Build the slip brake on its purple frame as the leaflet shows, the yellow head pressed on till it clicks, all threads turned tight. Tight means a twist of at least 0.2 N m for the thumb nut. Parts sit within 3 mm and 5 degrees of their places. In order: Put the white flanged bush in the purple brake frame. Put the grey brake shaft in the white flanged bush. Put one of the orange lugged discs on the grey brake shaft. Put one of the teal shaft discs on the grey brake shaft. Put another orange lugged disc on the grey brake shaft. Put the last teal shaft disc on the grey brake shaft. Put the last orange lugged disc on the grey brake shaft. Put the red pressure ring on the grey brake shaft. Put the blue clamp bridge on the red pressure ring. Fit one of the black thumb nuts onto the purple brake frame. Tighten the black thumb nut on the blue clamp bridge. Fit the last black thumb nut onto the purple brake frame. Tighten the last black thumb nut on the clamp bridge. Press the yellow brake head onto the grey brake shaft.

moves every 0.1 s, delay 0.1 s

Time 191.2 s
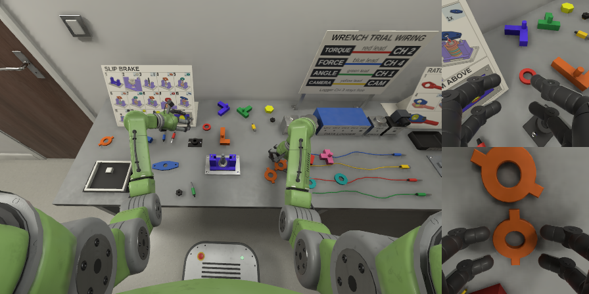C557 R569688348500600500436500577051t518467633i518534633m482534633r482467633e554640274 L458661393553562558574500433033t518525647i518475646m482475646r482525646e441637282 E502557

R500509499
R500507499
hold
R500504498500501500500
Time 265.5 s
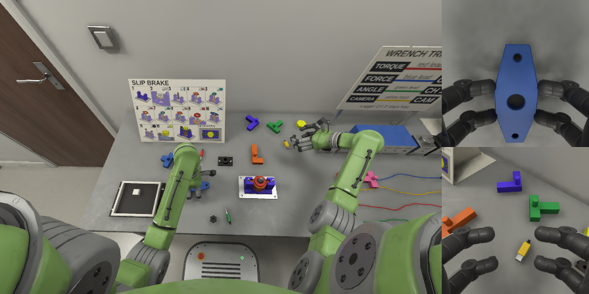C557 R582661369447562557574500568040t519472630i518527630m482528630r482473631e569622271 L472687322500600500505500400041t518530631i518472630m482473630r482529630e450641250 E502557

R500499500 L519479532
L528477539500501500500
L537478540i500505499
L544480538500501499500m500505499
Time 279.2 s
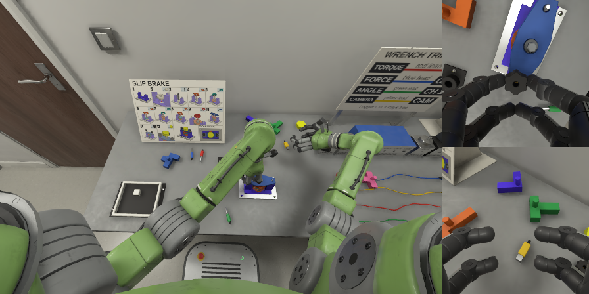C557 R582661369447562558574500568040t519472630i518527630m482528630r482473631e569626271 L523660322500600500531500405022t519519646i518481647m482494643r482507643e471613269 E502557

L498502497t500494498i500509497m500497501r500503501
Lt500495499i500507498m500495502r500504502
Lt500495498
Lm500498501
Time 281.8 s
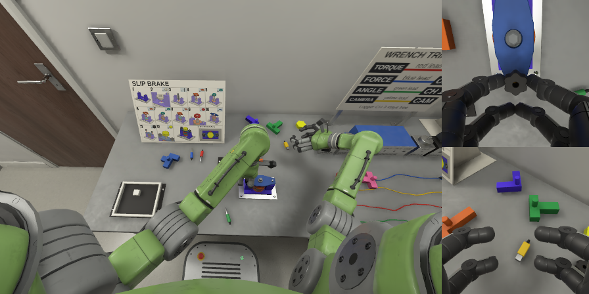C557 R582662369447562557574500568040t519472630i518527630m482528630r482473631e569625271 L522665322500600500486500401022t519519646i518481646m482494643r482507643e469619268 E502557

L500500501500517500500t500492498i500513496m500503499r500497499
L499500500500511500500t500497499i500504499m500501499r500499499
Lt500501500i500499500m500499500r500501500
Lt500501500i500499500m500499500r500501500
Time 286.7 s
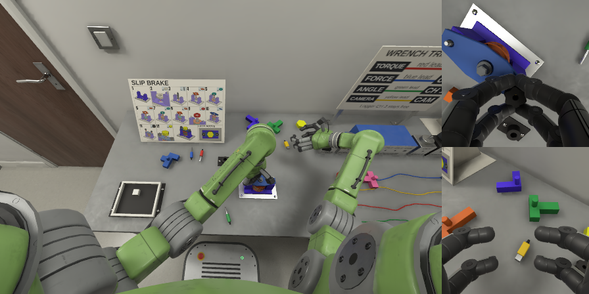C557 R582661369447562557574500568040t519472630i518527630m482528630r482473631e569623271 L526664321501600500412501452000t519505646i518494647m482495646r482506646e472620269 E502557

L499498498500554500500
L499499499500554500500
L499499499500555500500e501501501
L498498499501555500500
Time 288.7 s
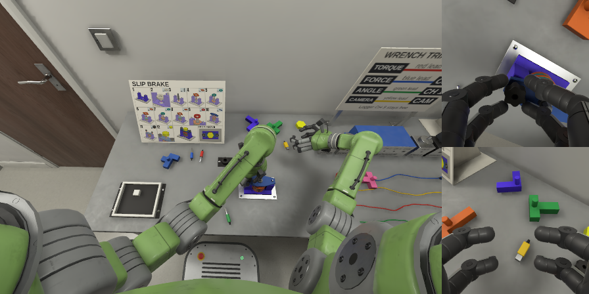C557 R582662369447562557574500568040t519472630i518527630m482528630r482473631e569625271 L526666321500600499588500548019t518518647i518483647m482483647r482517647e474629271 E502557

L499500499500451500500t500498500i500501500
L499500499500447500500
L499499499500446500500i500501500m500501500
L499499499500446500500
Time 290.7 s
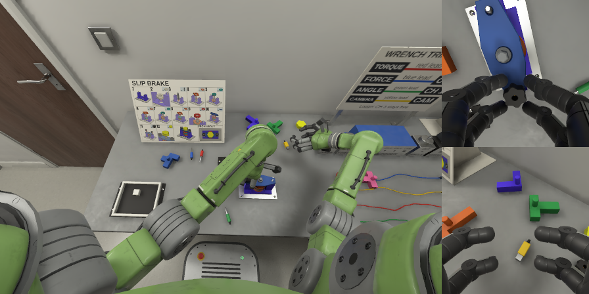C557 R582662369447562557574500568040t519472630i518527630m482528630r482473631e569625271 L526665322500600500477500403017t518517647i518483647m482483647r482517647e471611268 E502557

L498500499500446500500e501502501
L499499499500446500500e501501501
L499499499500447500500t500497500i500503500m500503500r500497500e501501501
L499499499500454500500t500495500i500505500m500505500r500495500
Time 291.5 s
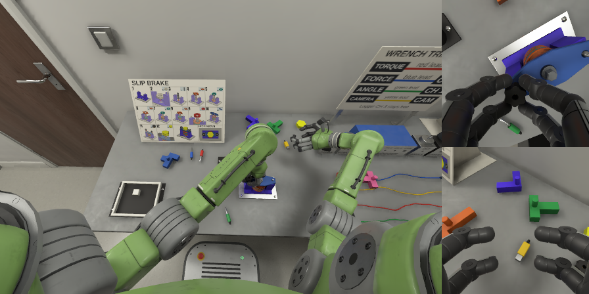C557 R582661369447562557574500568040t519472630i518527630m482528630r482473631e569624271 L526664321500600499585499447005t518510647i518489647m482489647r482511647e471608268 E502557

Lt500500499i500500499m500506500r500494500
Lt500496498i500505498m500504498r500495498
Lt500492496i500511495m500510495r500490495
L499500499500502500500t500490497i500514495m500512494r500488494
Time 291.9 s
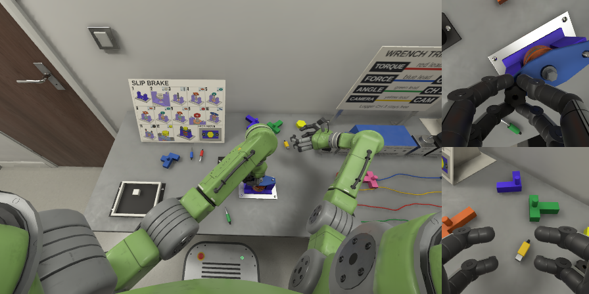C557 R582661369447562557574500568040t519472630i518527630m482528630r482473631e569624271 L526665321500600499585499447001t519508646i518491646m482493647r482507647e471608268 E502557

Re500499501 L499499499500514500500t500491497i500513495e501506501
L499499499500528500500
L499499499500540500500
L499498499500549499500t499494497i500512495m500509496r500490495
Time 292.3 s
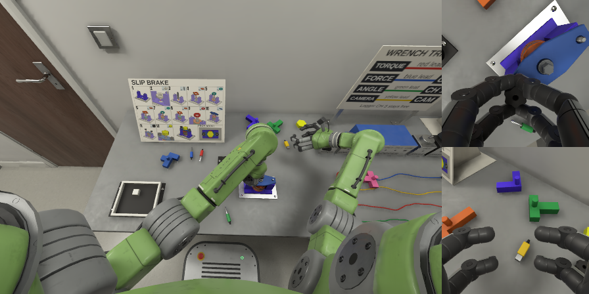C557 R582660369447562558574500568040t519472630i518527630m482528630r482473631e569623271 L526664321500600499566500425000t519503646i518494646m482497645r482504645e471610268 E502557

L499499499500552499500t499493496i500513494m500511495r500488494
L499499499501553500500t499492496i500515493m500512494r500487494
L499498498501553500500t499491496i500515493m500513494r500486493
L499498498500553500500m500513493
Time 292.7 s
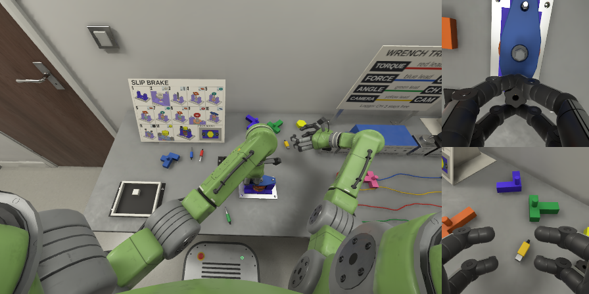C557 R582660369447562557574500568040t519472630i518527630m482528630r482473631e569623271 L526664321500600500494500400000t519502645i518495646m482497645r482504645e471613268 E502557

L499498499500553500500i500516492r500486493
L499499499500553499500m500514493
L499499499500553499500t499492496
L499499498500553500500r500485492
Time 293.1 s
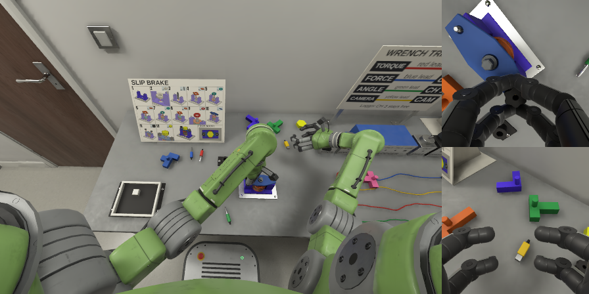C557 R582660369447562557574500568040t519472630i518527630m482528630r482473631e569623271 L526664321501600500425500434000t519501645i518495646m482497645r482504646e471616268 E502557

L499499499500553500500
L499499499500553500500i500516492m500513493r500486493
L499499498500554500500r500485493
L499498498500553500500t499493496
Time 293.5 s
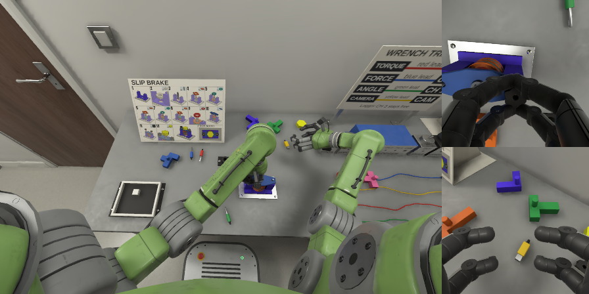C557 R582660369447562557574500568040t519472630i518527630m482528630r482473631e569623271 L526664321500600500400500508000t519501645i518495646m482498645r482504646e472619269 E502557

L499499499500553500500i500515493m500512494r500486493
L499499499500553500500i500514493
L499498499501553500500i500515492r500485492
L499499499501553499500t499492496m500513493
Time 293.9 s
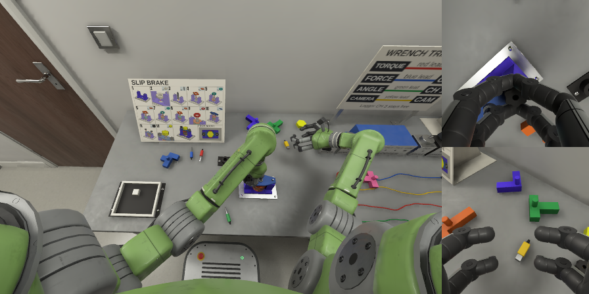C557 R582660369447562557574500568040t519472630i518527630m482528630r482473631e569623271 L526664322500600499436501577000t519501645i518495646m482498645r482504646e473622270 E502557

L499499499500553500500i500516492r500484492e500501501
L499499499500553500500m500514493
L499499499500553500500i500515492m500513493r500485492e501500501
L499498499500553500500t499493497i500514493m500511494r500486493e501499500
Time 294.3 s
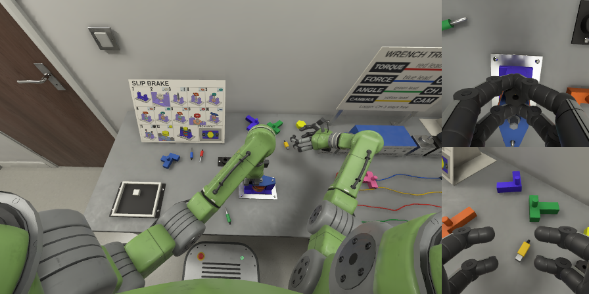C557 R582661369447562557574500568040t519472630i518527630m482528630r482473631e569624271 L526665321500600499510501599000t520501645i518495646m482498645r482505646e473625270 E502557

L499499499501553499500m500511494
L499499499501552499500i500515493m500512494r500485493
L499498499500545500500t499499498i500509495m500506496r500492495
L499499499500535500500t499508500i500498498m500495499r500503498
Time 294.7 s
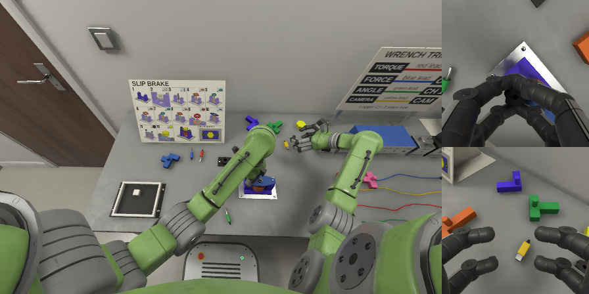C557 R582662369447562557574500568040t519472630i518527630m482528630r482473631e569624271 L526666321500600500577500564000t520501645i518495647m482498645r482505646e473626270 E502557

L499499499500520499500t499514501i500489500m500487501r500511500
L499499499500505500500t499515502i500488501m500485502r500512501
L499499499500487500500t499512502i500488502m500486503r500512502
L499500499500472500500t500504501i500494501r500505501
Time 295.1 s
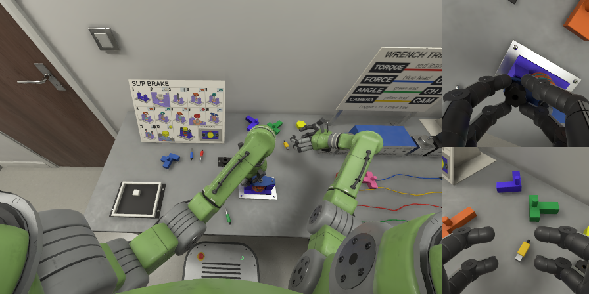C557 R582662369447562557574500568040t519472630i518527630m482528630r482473631e569624271 L526666321500600499589500546014t519516646i518486646m482486646r482514646e473627270 E502557

L499500499500459500500t500499500i500499500m500499500r500501500
L499499499500450500500r500499500
L499499499500447500500
L499499499500446500500m500501500
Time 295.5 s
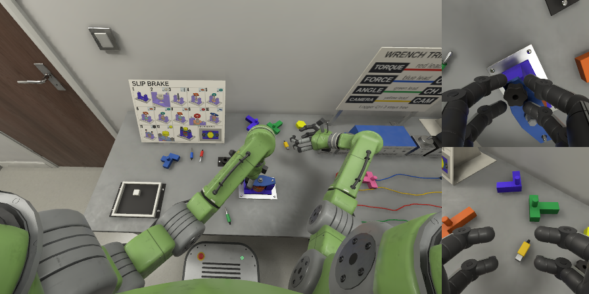C557 R582662369447562557574500568040t519472630i518527630m482528630r482473631e569624271 L526666321500600500543500590018t519517647i518483647m482482647r482517647e473625270 E502557

L499500499500446500500
L499500499500446500500
L499499499500446500500
L499499499500447500500
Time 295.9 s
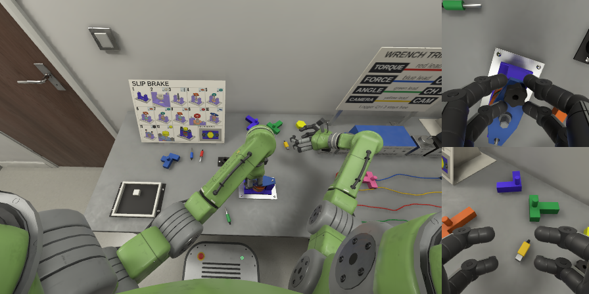C557 R582662369447562557574500568040t519472630i518527630m482528630r482473631e569624271 L526666321500600500464500593017t519516647i518483647m482483647r482517647e472621269 E502557

L499499499500446500500
L499500499499446500500
L499499499499447500500
L499499499500446500500
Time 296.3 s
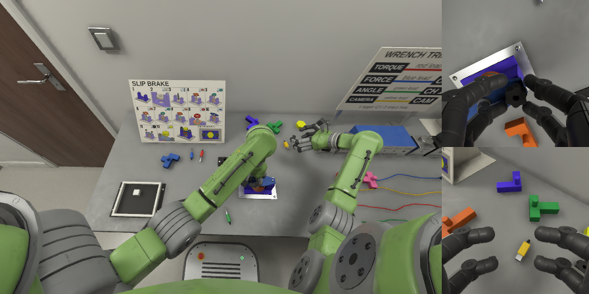C557 R582662369447562557574500568040t519472630i518527630m482528630r482473631e569624271 L526666321500600499408501539017t519516647i518483647m482483647r482517647e471616268 E502557

L499500499500446500500
L499499499500446500500
L499499499500446500500
L499499499500446500500e500496500
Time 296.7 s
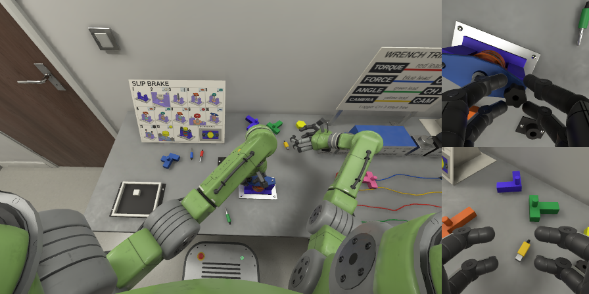C557 R582662369447562557574500568040t519472630i518527630m482528630r482473631e569624271 L526666321500600499408500460017t519516647i518483647m482483647r482517647e471612268 E502557

L499499499500447500500
Re500499501 L499499500500446500500e501501501
L499499499500446500500e501503501
L499500499500446500500e500502501
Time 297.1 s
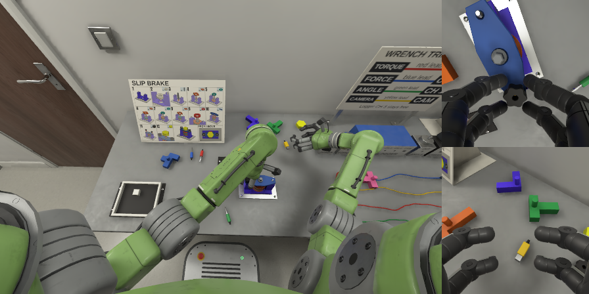C557 R582661369447562557574500568040t519472630i518527630m482528630r482473631e569623271 L526665322500600499466500406017t519516647i518483647m482483647r482517647e471610268 E502557

L499499499500446500500e500499501
L499499499500447500500e500500501
L499499499500446500500e501500501
L499500499500447500500t500497500i500503500m500503500r500497500e500500501
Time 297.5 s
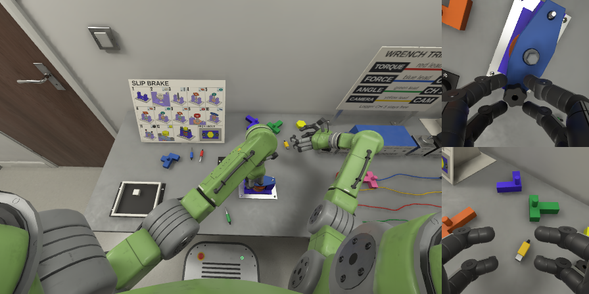C557 R582661369447562557574500568040t519472630i518527630m482528630r482473631e569623271 L526665321500600499544499410017t519516647i518483647m482483647r482517647e471610268 E502557

L499499499500455500500t500495500i500505500m500505500r500495500
L499499499500465500500t500495500i500505500m500505500r500495500
L499499499500480500500t500495500i500505500m500505500r500495500
L499500499500493500500t500495500i500505500m500505500r500495500
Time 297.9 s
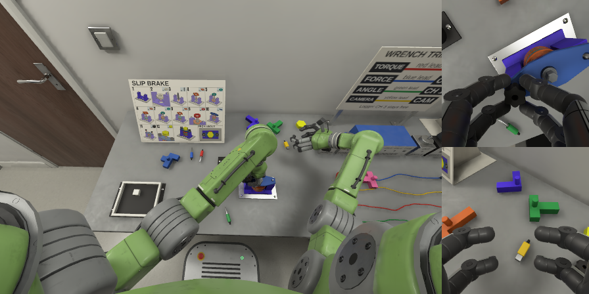C557 R582661369447562557574500568040t519472630i518527630m482528630r482473631e569623271 L526665322500600499588499452008t519511647i518487647m482488647r482512647e471609268 E502557

L499500499t500495500i500505500m500505500r500495500
Lt500495500i500503500m500506500r500495500
Lt500497499i500504499m500504499r500496499
Lt500492496i500511495m500511495r500489495
L499500499500502500500t500488494i500518492m500517492r500483492
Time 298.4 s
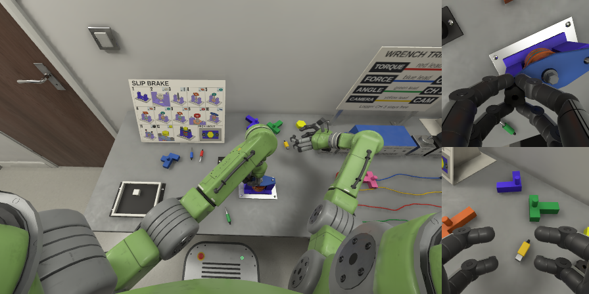C557 R582661369447562557574500568040t519472630i518527630m482528630r482473631e569623271 L526665322500600499589499454000t519507647i518490647m482492648r482508647e471608268 E502557

L499499499500514500500t500487494i500519491m500518491r500482491
L499499499500528500500
L499499499501541500500t499491495r500486493
Re500499501 L499498499501550499500t499492496e501511501
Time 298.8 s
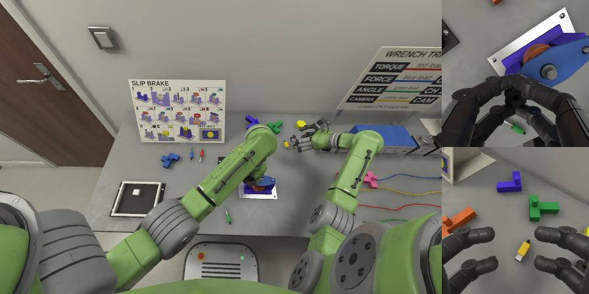C557 R582661369447562557574500568040t519472630i518527630m482528630r482473631e569623271 L526666321500600499577499437000t520501645i518495646m482497645r482504645e471609268 E502557

L499498499500553499500
L499499499500553500500
L500499499500554500500
L499499498500554500500r500485492
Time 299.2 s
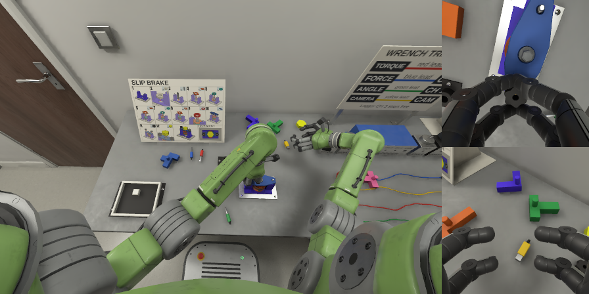C557 R582661369447562557574500568040t519472630i518527630m482528630r482473631e569622271 L526665321500600500512500401000t520501645i518494646m482498645r482504646e471613268 E502557

L499498499500554499500
L499499499500554499500
L499499499500554500500
L499498498501554500500
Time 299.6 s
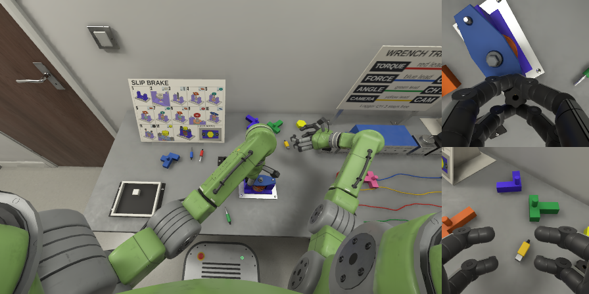C557 R582661369447562557574500568040t519472630i518527630m482528630r482473631e569622271 L526665321501600499436500423000t520501645i518494646m482498645r482504646e471616268 E502557

L499498498500554500500
L499499499500554500500
L499499498500553499500
L499498498500553500500
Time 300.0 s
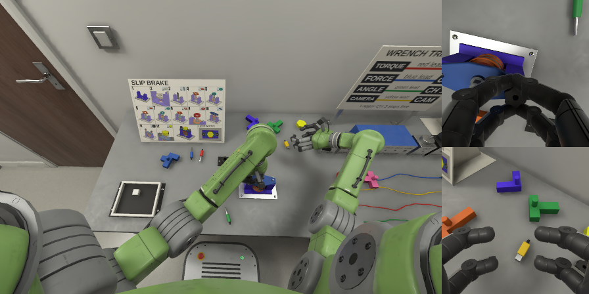C557 R582661369447562557574500568040t519472630i518527630m482528630r482473631e569622270 L526665321500600499400500494000t520501645i518494646m482498645r482504646e472619269 E502557

L499498498500554500500
L499499498500554500500
L499499499500554499500
L498498499501554499500
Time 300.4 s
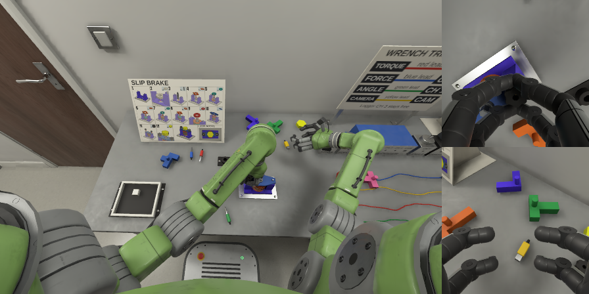C557 R582661369447562557574500568040t519472630i518527630m482528630r482473631e569622270 L526665321500600499426500567000t520501645i518494646m482498645r482505646e472622269 E502557

L498498499501554500500r500484492
L499499499500554500500e501500501
Re501503502 L499498499500554500500e500496501
L499498499501554499500
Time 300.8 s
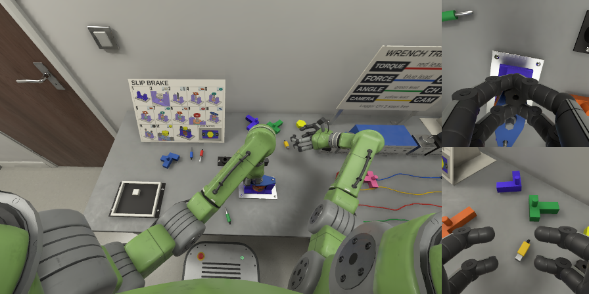C557 R582661369447562557574500568040t519472630i518527630m482528630r482473631e569622271 L526665321500600499498501600000t520501645i518494646m482498645r482505646e473624270 E502557

L499499499501554499500e500501501
L499498499500553500500m500512494
L499498499500545500500t499498498i500510495m500506497r500490495e502498501
L499499499500535500500t499508500i500498498m500495500r500502498
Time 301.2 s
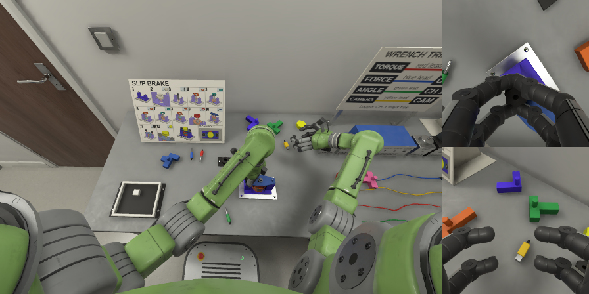C557 R582661369447562557574500568040t519472630i518527630m482528630r482473631e569623271 L526666321500600499571500571000t520501645i518494646m482498645r482505646e473625270 E502557

L499499499501520500500t499515502i500490501m500487502r500511501
L499499499501505499500t499515502i500488501m500485502r500513501
L499499499500487500500t499512502i500488502m500485503r500512502
L498500499499472500500t499504501m500491501r500505501
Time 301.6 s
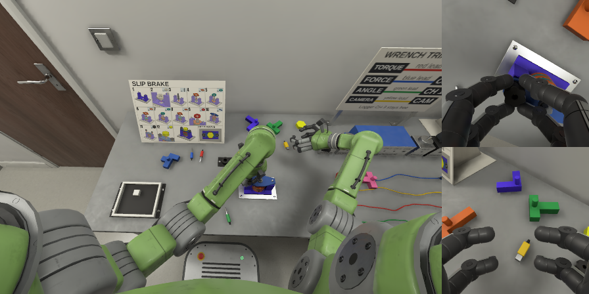C557 R582662369447562557574500568040t519472630i518527630m482528630r482473631e569623271 L526666321500600500590500544010t519514646i518487646m482489646r482513646e473626270 E502557

L499500499500459500500t499500500i500499500m500498500r500501500
L499500499500450500500t500498500m500502500r500499500
L499499499500447500500
L499499499500446500500m500502500
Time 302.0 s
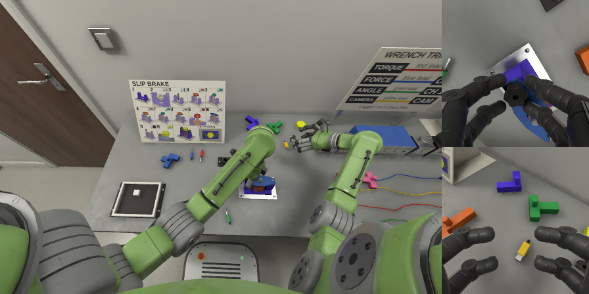C557 R582662369447562557574500568040t519472630i518527630m482528630r482473631e569623271 L526666321500600500551500586019t518517647i518482647m482482647r482518647e472623269 E502557

L499500499500446500500i500501500
L499500499500447500500
L499499499500446500500
L499499499500446500500
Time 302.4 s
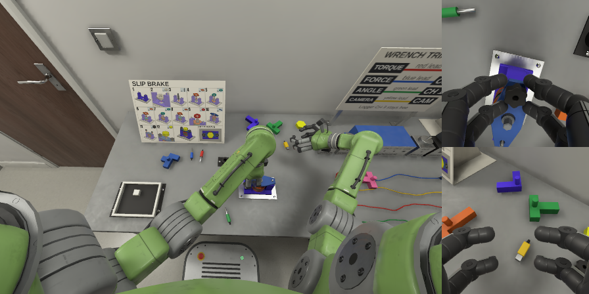C557 R582662369447562557574500568040t519472630i518527630m482528630r482473631e569623271 L526666322500600500473500596017t518516647i518483647m482484647r482517647e471619269 E502557

L499499499499447500500
L499499499499446500500
L499499499500446500500
L499499499500446500500
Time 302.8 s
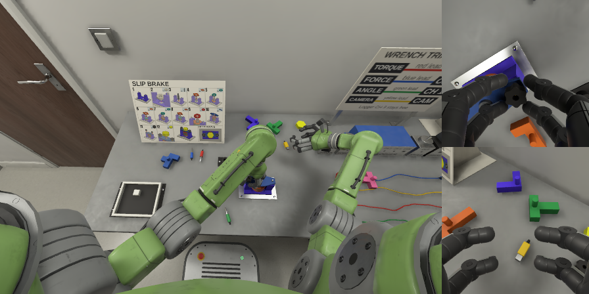C557 R582662369447562557574500568040t519472630i518527630m482528630r482473631e569623271 L526666321500600499412501547017t518516647i518483647m482484647r482517647e471615268 E502557

L499499499500446500500e500496500
L499500499500446500500
L499500499500447500500
L499499499500447500500e500495501
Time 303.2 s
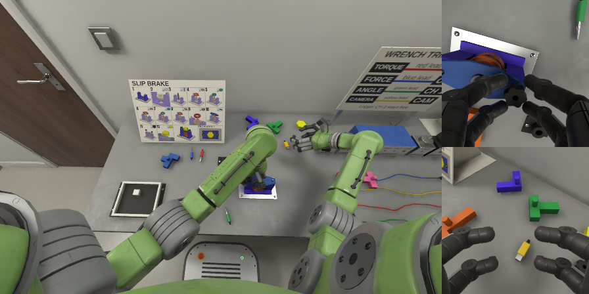C557 R582662369447562557574500568040t519472630i518527630m482528630r482473631e569623271 L526666321500600500405500469017t518516647i518483647m482484647r482517647e471611268 E502557

L499499499500446500500e501501501
L499499499500446500500
Re500499501 L499499499500446500500e501501501
L499499499500446500500
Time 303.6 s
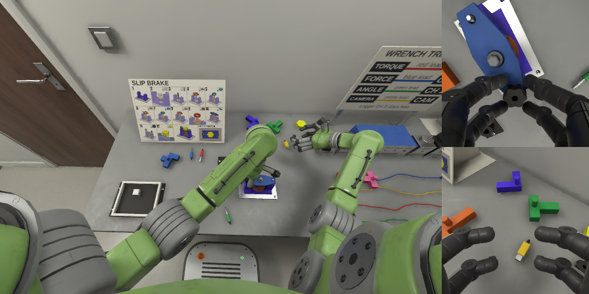C557 R582661369447562557574500568040t519472630i518527630m482528630r482473631e569623271 L526665321500600500457500410017t518516647i518483647m482484647r482517647e471609268 E502557

L499500499500446500500
L499499499500446500500
L499499499500446500500
L499500499500447500500t500496500i500503500m500504500r500497500
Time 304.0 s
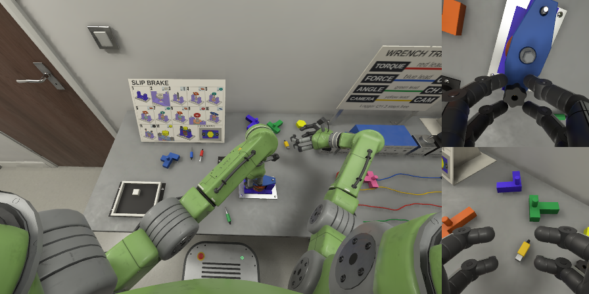C557 R582661369447562557574500568040t519472630i518527630m482528630r482473631e569622271 L526665321500600499536499407017t518516647i518483647m482484647r482517647e471607268 E502557

L499500499500455500500t500494500i500505500m500506500r500495500
L499499499500465500500t500494500i500505500m500506500r500494500
L499499499500480500500t500494500i500505500m500506500r500494500
L499499499500493500500t500494500i500505500m500506500r500494500
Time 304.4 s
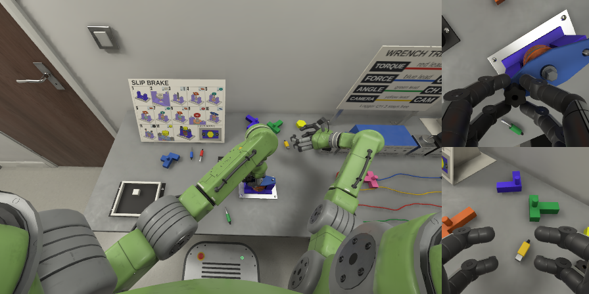C557 R582661369447562557574500568040t519472630i518527630m482528630r482473631e569622271 L526665321500600499586500449008t518511647i518487647m482488647r482513647e470603268 E502557

Lt500500499i500503500m500506500r500494500
Lt500497499i500503499m500503499r500498499
L499500499t500493497i500508496m500509495r500492496
Lt500490496i500513494m500513493r500488494
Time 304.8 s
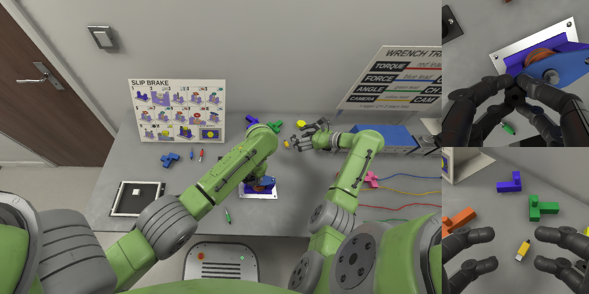C557 R582661369447562557574500568040t519472630i518527630m482528630r482473631e569622271 L526665321500600499589500455003t519509647i518490647m482492648r482508647e470602268 E502557

Re500499501 L499499499500502500500t500491496e500505500
L499499499500514500500
L499499499500528499500
L499498499501540499500
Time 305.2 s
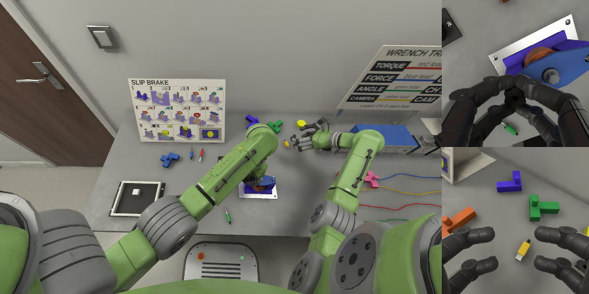C557 R582660369447562557574501568040t519472630i518527630m482528630r482473631e569622271 L526665321500600499585500447000t519505646i518492646m482496646r482505645e471604268 E502557

L499498499501548500500t499494497i500510495m500509495r500491495
L500498499500553500500t499493497i500512495m500511495r500489495
L500498499500554500500t499492496i500514494m500512494r500487494
L499498499500553499500t499492496i500514493m500513493r500487493
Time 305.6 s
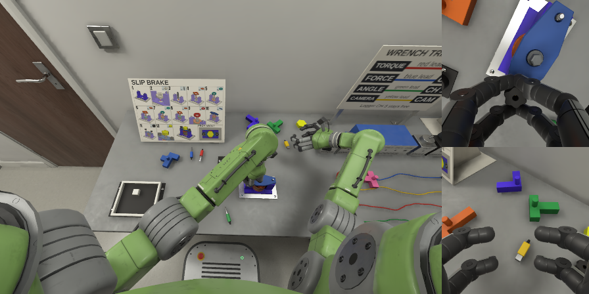C557 R582660369447562557574500568040t519472630i518527630m482528630r482473631e569622271 L526665321500600499532500405000t519503645i518494645m482497645r482504645e471606268 E502557

L499498499500553499500t499492496i500514493r500486493
L499498499500554500500
L499498498500554500500
L499498498500553499500
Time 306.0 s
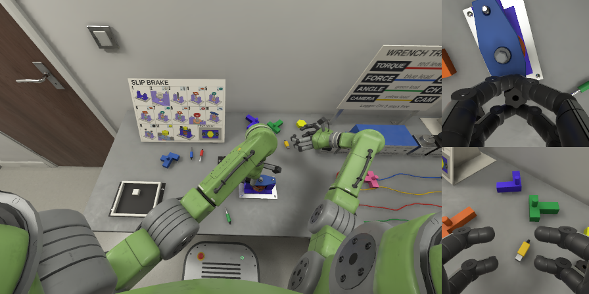C557 R582660369447562557574500568040t519472630i518527630m482528630r482473631e569622271 L526665321500600499455499411000t519501645i518495645m482498645r482504645e471610268 E502557

L499498499500553499500
L499498499501553500500m500514493
L499498498501553500500
L499498498500553500500
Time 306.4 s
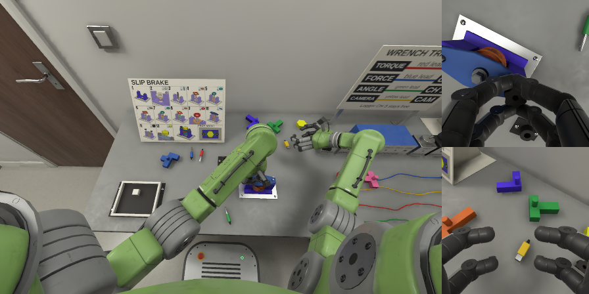C557 R582660369447562557574500568040t519472630i518527630m482528630r482473631e569622271 L526665321500600500405500470000t519501644i518495645m482498645r482504646e471613268 E502557

L499498499500554500500
L499498499500554500500
L499498499500553500500
L499498499500553500500
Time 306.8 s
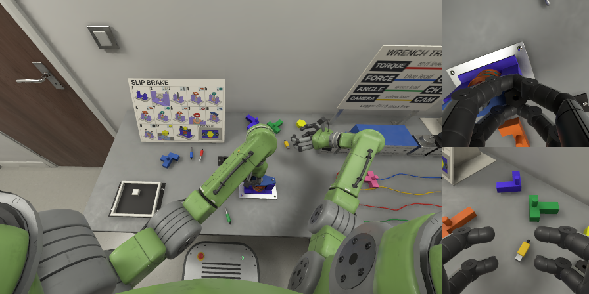C557 R582660369447562557574500568040t519472630i518527630m482528630r482473631e569622271 L526665321500600500412500548000t519501644i518495645m482498645r482505646e471616268 E502557

L499498499500553500500
L498498499500553500500
L498498499500554499500i500514493
L499498499500553499500
